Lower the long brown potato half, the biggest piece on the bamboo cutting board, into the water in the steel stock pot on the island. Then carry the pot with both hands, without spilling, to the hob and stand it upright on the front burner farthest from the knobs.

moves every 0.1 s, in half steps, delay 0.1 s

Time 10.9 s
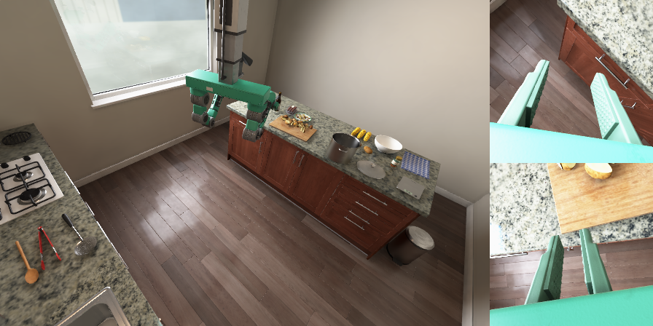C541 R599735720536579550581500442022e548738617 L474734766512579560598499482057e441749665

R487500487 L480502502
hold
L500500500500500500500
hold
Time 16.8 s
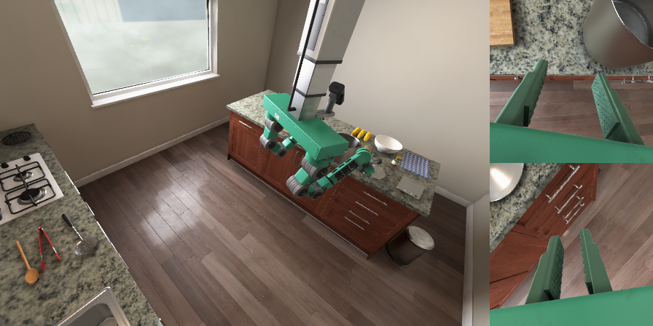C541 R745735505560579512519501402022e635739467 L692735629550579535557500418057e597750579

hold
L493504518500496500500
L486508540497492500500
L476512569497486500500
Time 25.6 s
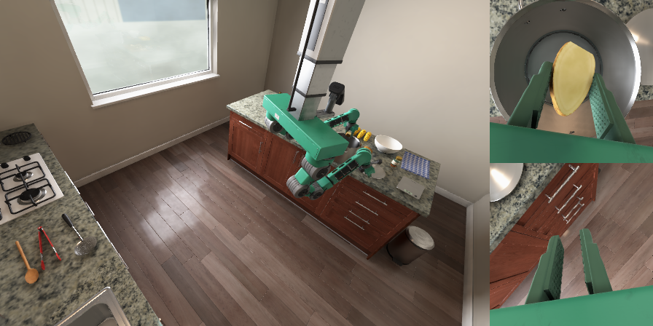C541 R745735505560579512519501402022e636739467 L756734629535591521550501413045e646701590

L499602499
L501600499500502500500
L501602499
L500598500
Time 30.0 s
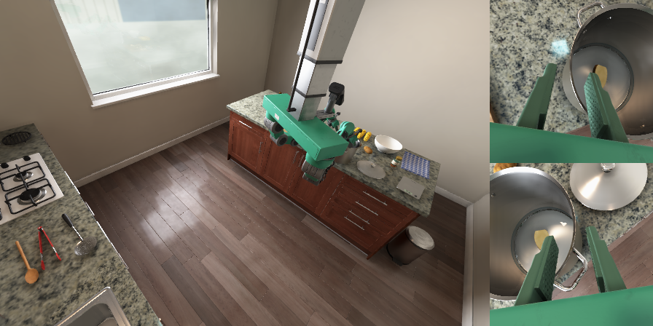C541 R752732595563574523534500406036e658716510 L734732650560577522534500406036e624731597

R528534506 L527536507
R531540509 L530538510
R533540510501500499500 L531540511
R534538511 L531540511
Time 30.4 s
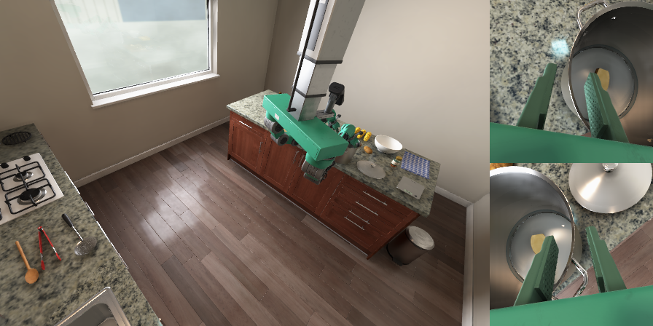C541 R758738597563575523534500406036e660716511 L739739651560577522534500406036e625731597

R534540511 L533542510
R533538513 L531540511
R527534510 L527532510
R520524508 L520524508
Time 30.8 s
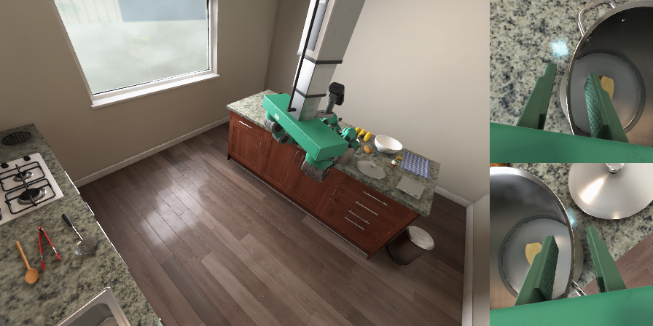C541 R765747599563574523534500406036e664713513 L745747654560577522534500406036e628729598

R510514504 L511514503
L504504501
hold
R500500500500500500464 L499500501500500500464
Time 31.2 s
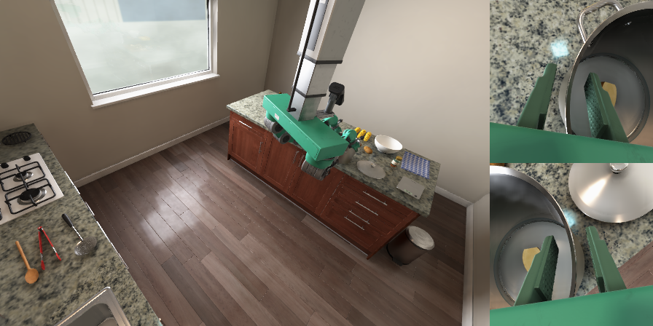C541 R768750600563574523534500406036e666712514 L748751655560577522534500406036e629728598

hold
L500500500
hold
hold
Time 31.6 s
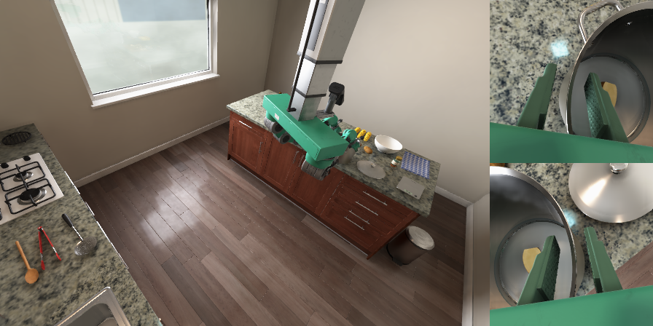C541 R768750600563574523534500406029e666712514 L748751655560577522534500406035e629728599

hold
hold
hold
hold
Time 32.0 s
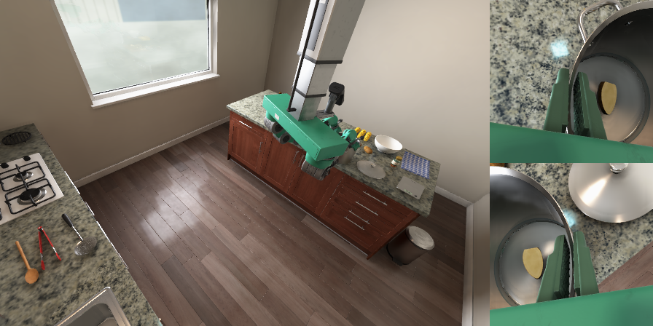C541 R768750600563574523533501406008e666712514 L748751655560577522534500406009e629728599

hold
hold
hold
R500484500 L499486499
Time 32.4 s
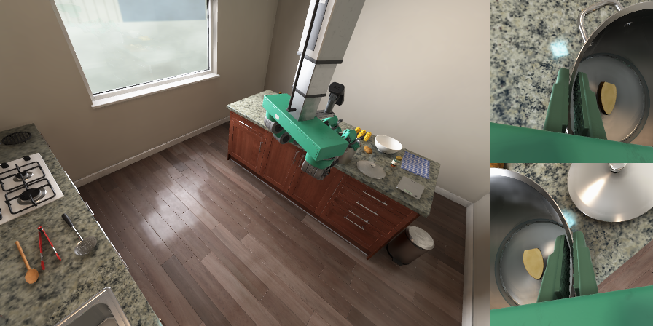C541 R768750600563574522532501405007e666711515 L748751655560577522535499406008e629728599

R499468499 L499468499
R497440494 L497442494
R499412493e497478494 L499414493e506482503
R493388484 L492390483e506484497
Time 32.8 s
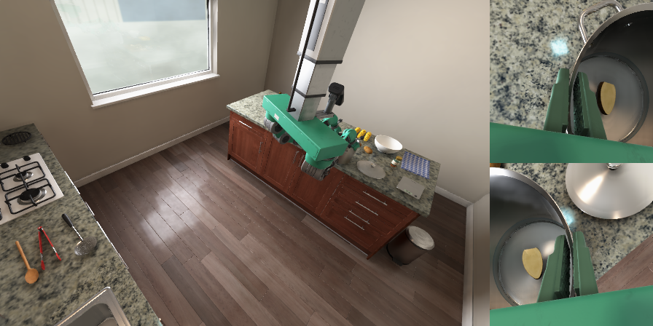C541 R766748598562575521532501405007e666711514 L747749653559577521535499406008e630728598

R482394467 L483396469
R469414449500496494500 L466408449
R460440438 L456434436501496499500
R455460429 L451450428
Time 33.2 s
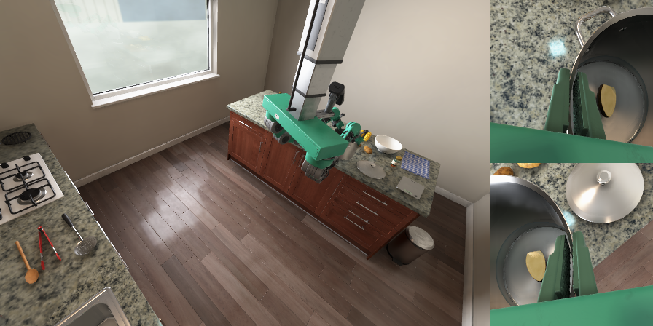C541 R762730592563575523533501406007e663711510 L742732647560577520534499406007e629727597

R455470426500496497500 L451464425
R453480425 L449474424503496500500
R453486422499496496500 L448482422
R452488424499496496500 L448484422501496499500
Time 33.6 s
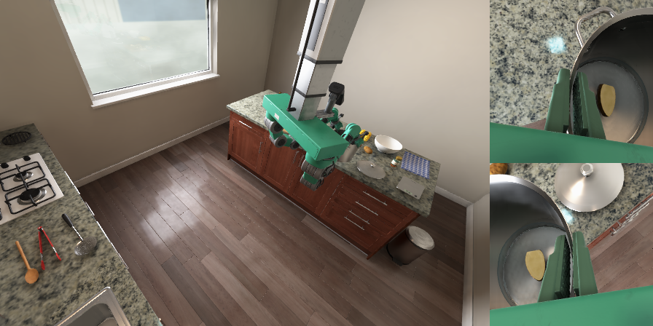C541 R752726576562575524535501406007e656721500 L731727630560577522535499406007e623734589

R453488425499496496500 L449484424501496499500
R453488425 L449484424
R452488424500496497500 L448482422503496500500
R453488425 L449484424
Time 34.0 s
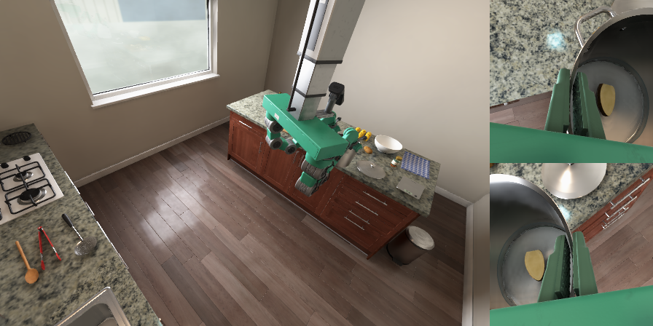C541 R741726560562575525537501407007e647730488 L719727614559577523537499407007e614741580

R455490429500496497500 L453486428501496499500
R462488439 L460486438
R467490450 L466486449
R477490463 L476484465
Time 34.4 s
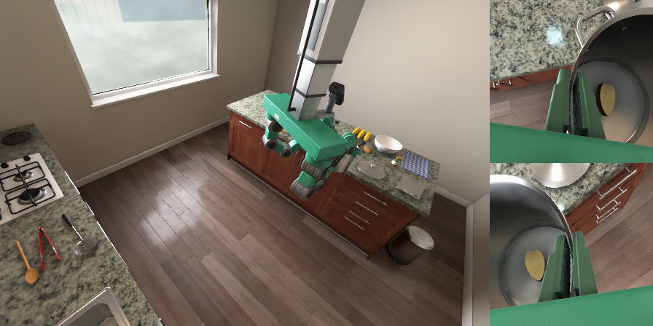C541 R731726545561575526538501407007e638736477 L709727598559577523538499407007e607745574

R484490476 L484486476
R494490489 L494486489
R500490497497498497500
L503484503503498500500
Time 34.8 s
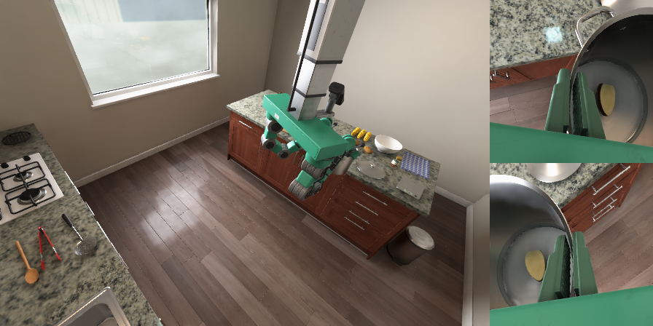C541 R727725539561574526538501408007e634737473 L705727592559577523538499408007e603746571

L501486501
R500494500499498499500
hold
hold
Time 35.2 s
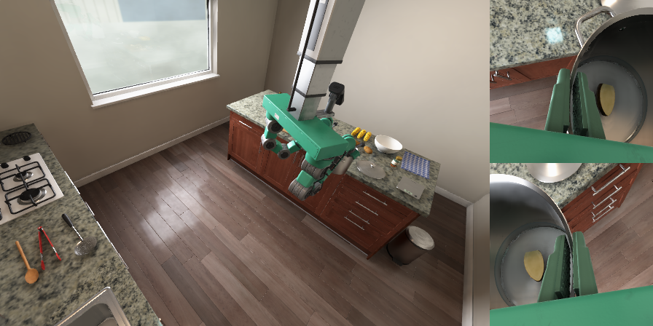C541 R728725539562574526539501408007e634737473 L705726592559577524538499408007e603746571

B500501502
B499502506
B498503511
B497504516
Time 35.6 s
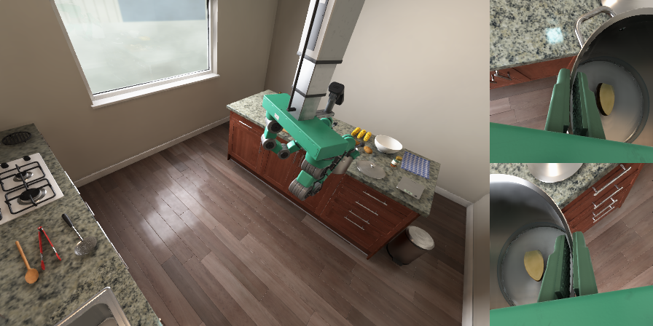C541 R727725540561574527539501408007e634738474 L704726593559577524539499408007e603746572

B497504521
B496505526
B495507530
B494508534
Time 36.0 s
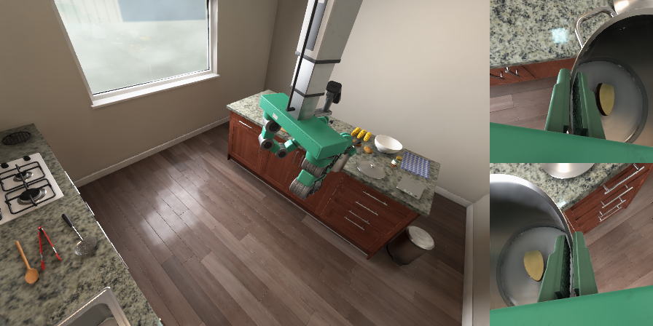C541 R724725549560574530544501410007e634738477 L697726600558577528544499410007e597746573

B494509538
B493510542
B492511547
L500492503503498500500 B492511551
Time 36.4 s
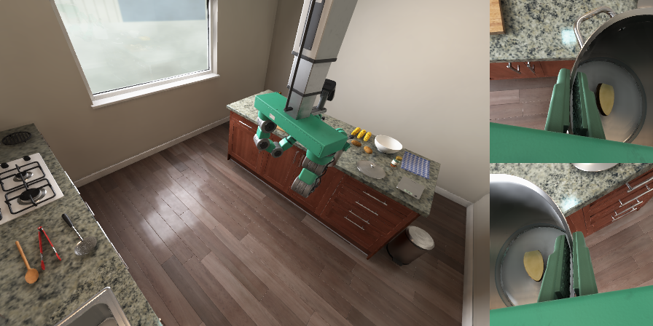C541 R715725565556574537554501416007e634738484 L684726613554577534554499416007e587746575

B491512555
B490513558
B489514562
R498492501 B489515565
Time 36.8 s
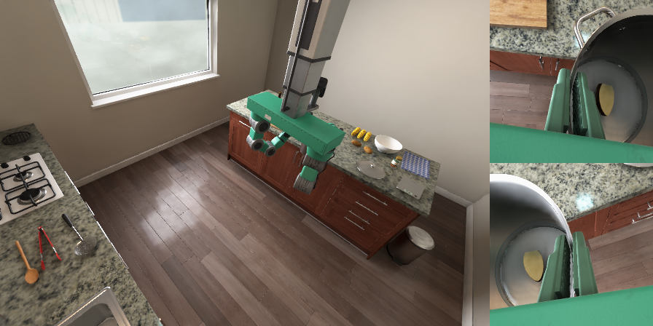C541 R700725586550574545567501425007e633738493 L661726629548577542567499425007e572746576

B489515569
B488516572
B487517574
B487517577
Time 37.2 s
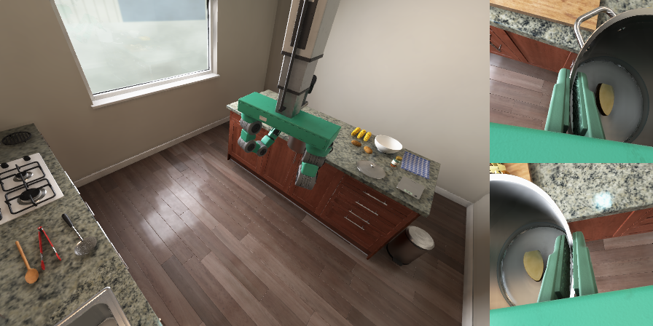C541 R677725609540574554580501440007e629738505 L630726644539577551580499440007e553746574

B486517580
B486518581
B486519583
B485519585
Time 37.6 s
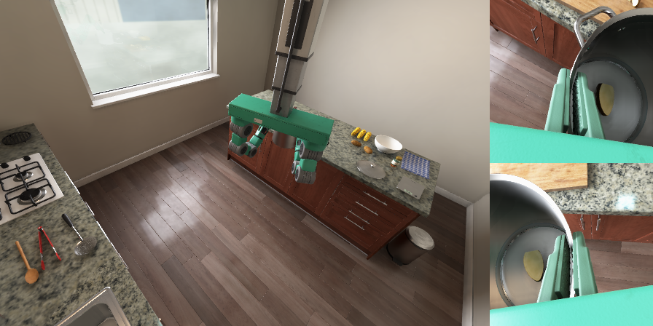C541 R645725629526574562592501460007e622738517 L591726652526577559592499460007e532746567

B485519587
B485519588
B485519588
B484520589
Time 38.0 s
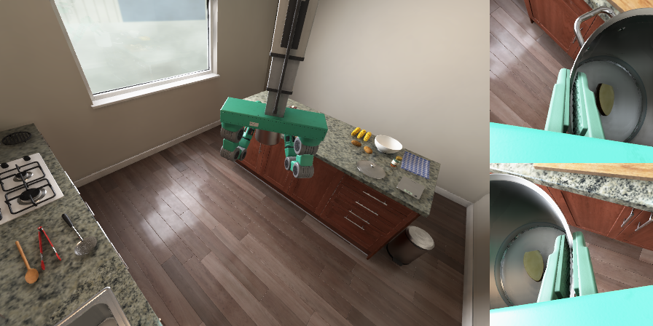C541 R605726642510574566599501485007e612738528 L547726651511577563599499484007e512746554

B484520589
B484520591
B484519590
B484520590
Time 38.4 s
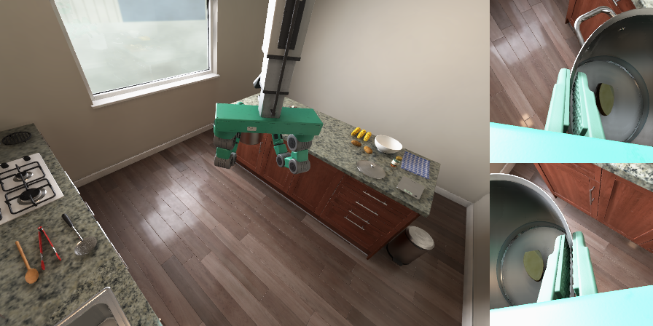C541 R561726645492574567599501511007e598738536 L504726638494577564599499511007e495746535

B485520589
B485519589
B485519588
B485519587
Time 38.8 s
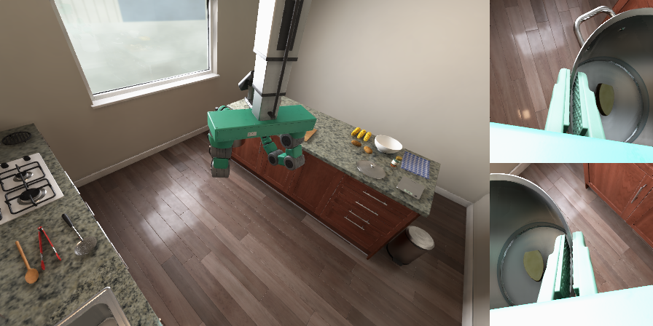C541 R519725636475574562593501536007e583738540 L465726615477577560593499536007e484746512

B485519585
B486518583
B486518580
B486518579
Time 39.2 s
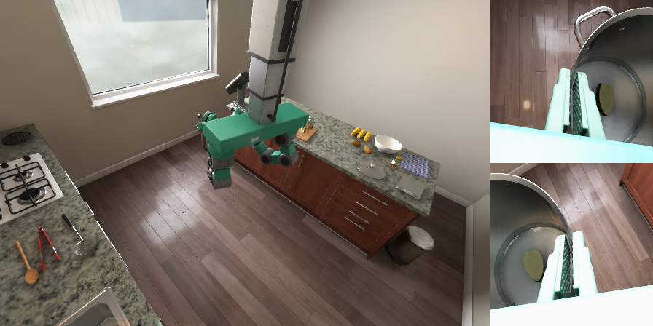C541 R482725617460574554581501558007e568738541 L435726583463577553581499558007e479746489

B487517576
B488516574
B488516571
B488515568
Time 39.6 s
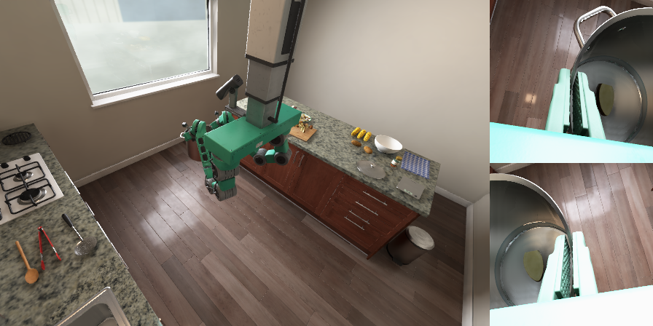C541 R454726593449574544566501575007e554738538 L416726549452577543566499575007e479746467

B489514565
B490514562
B491513558
B491512554
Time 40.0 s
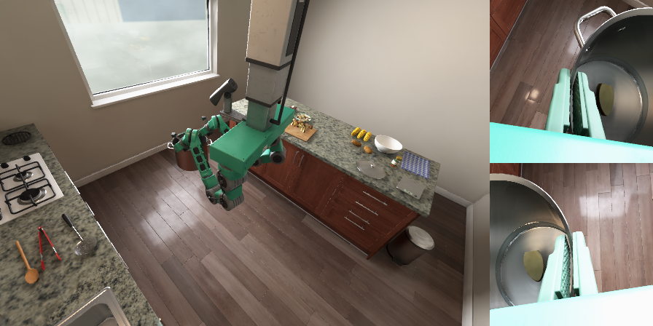C541 R435726568442574533550501586007e544738533 L406726518445577533550499586007e484746450

B491511550
B492511546
B493510542
B494509539
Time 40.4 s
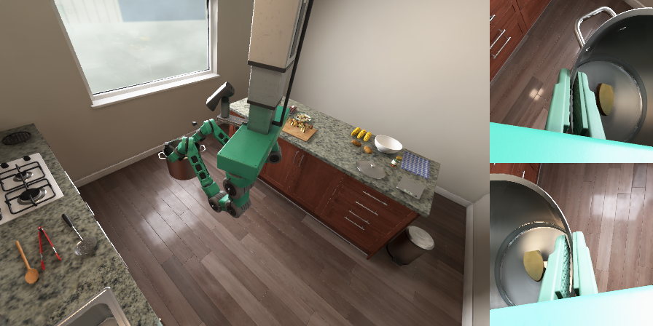C541 R423726546438574524537501593007e536738528 L402726492441577524537499593007e489746436

B495508534
B495507529
B496505524
B497504520
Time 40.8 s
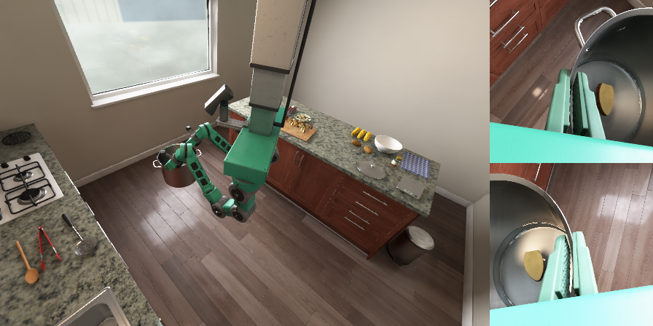C541 R417725531435574518527501596007e532738524 L402726474439577518527499596007e494746428

B498503516
B498503511
B499502506
hold
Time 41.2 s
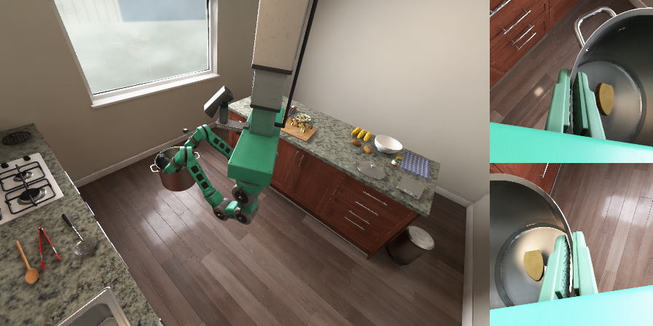C541 R415725523434574514522501597007e530738522 L402726466437577515522499597007e497746424

hold
hold
hold
hold
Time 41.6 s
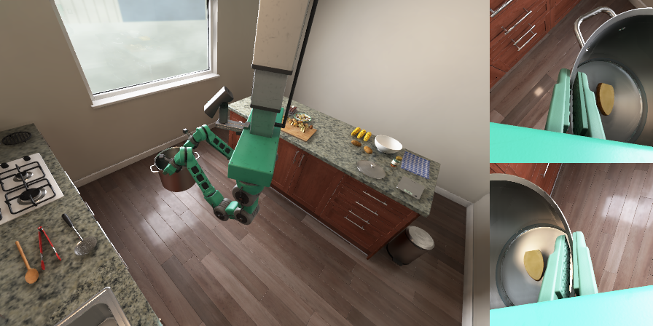C541 R415725523434574514522501598007e529738522 L402726466437576515522499598007e497746424

hold
hold
R500492500500500500500 L500492500500500500500 B501499500
R500494500 B503497502
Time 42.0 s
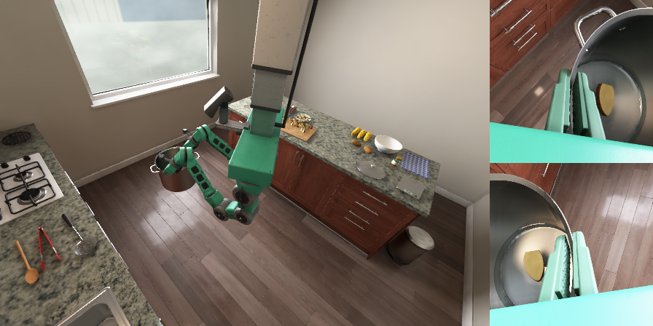C541 R415725523434574514522501598007e529737522 L402726466437577515522499598007e497746424

B506494505
B510491507
B513487509
B517484512
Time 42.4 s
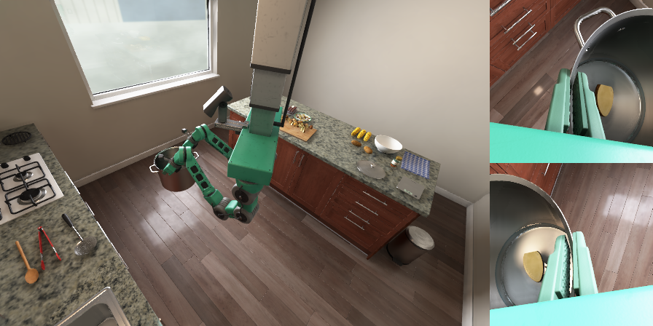C541 R413725524435575513521501598007e527737524 L401726467438577515521498598007e496746426

B521480515
R498492502504500501500 B524477517
B527474519
L498492502 B530472521
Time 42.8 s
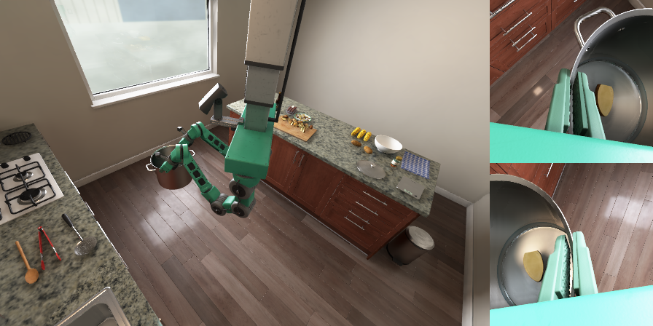C541 R404726528434575510517501599007e518737533 L394726471437577512517498599007e491746434

B533469524
B536466526
B539464527
B542461529
